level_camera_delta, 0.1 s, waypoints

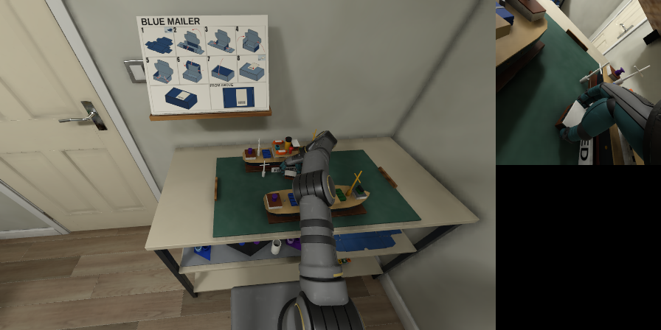R 188 612 586, 1 100 0, -98 1 21, 45, tips 13 7 105, 18 65 105, 4 65 106. Base. Head -5 44. Camera 644, 0 69 72, 100 0 0

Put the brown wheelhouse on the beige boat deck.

R500500500500500500498t500502499i500497500m500498500 B500500500 E495500
